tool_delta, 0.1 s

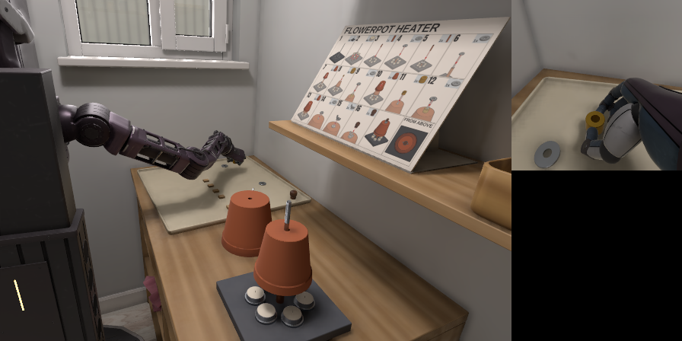R -70 495 1359, -15 81 57, 97 -1 26, 10, tips 14 23 91, 15 53 92, 5 38 53, -8 35 48, -18 35 43. Base. Camera 1319, 2 37 93, 100 -5 0

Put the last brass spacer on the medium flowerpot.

R464475468502500500490t500504498i501492497m500500500r500501499l500500500 B500500500
